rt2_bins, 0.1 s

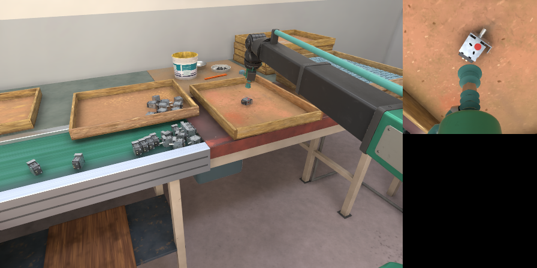R 843 578 102, 18 14 -97, 32 -95 -7, 40. Camera -190 360 492, 79 34 -51, 38 -92 -2

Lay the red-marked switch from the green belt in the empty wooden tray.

0 124 125 138 135 119 128 0
